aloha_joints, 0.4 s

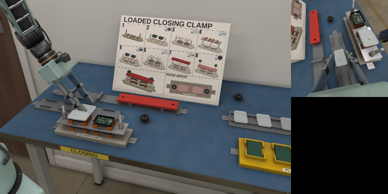R joints -38 37 4 108 -42 57 -37, 435 167 37, 19 -53 -83, -94 -34 0, 42. Torso joints 318. Base. Camera -45 -455 549, 68 50 -54, 59 -81 0
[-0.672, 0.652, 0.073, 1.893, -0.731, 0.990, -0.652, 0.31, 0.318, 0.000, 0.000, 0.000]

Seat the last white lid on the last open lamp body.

[-0.642, 0.550, 0.088, 1.920, -0.700, 1.041, -0.722, 0.27, 0.319, 0.000, 0.000, 0.000]
